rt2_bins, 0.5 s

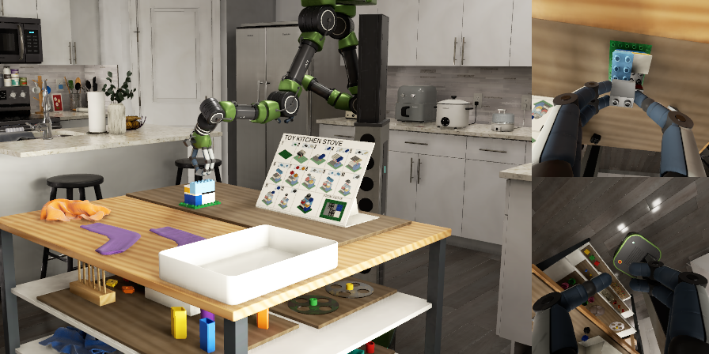R 346 -175 1121, 0 0 -100, -79 -62 0, 21, tips 0 -19 129, 12 18 131, -12 18 131. L 408 650 1013, -3 -1 -100, 91 -42 -3, 26, tips 0 24 144, 12 -18 146, -12 -19 146. Base. Camera -563 2811 1410, 31 -93 -18, -95 -32 0

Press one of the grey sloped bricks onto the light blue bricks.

0 128 128 128 128 128 128 214 128 128 128 128 128 128 128 128 128 125 129 111 129 130 128 233 128 128 128 128 128 128 128 128 128 128 128 128
